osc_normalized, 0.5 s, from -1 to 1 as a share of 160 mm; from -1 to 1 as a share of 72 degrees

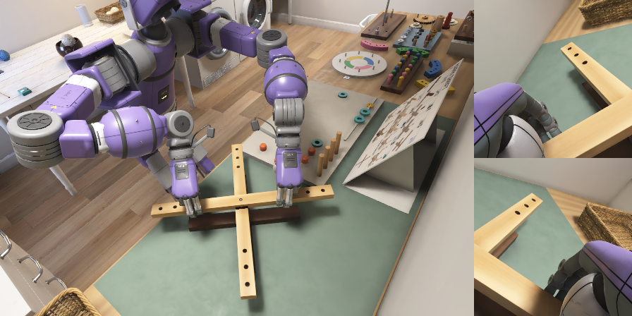R 443 -267 100, 0 1 -100, 65 -76 -1, 28, tips 16 26 124, 24 69 125, 7 69 125, -10 43 56. L 615 -119 102, -8 -6 -99, -65 76 1, 28, tips 15 -26 124, 23 -69 125, 6 -69 125, -11 -43 56. Base. Camera 876 -542 736, -49 52 -70, 79 61 -10

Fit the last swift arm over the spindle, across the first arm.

[-0.001, 0.000, -0.095, 0.000, 0.000, 0.000, 0.74, 0.000, 0.000, 0.000, 0.000, 0.000, 0.000, 0.000, 0.000, 0.000, 0.000, 0.000, 0.000, -0.001, 0.000, -0.098, 0.000, 0.000, 0.000, 0.73, 0.000, 0.000, 0.000, 0.000, 0.000, 0.000, 0.000, 0.000, 0.000, 0.000, 0.000, 0.000, 0.000, 0.000, 0.000]
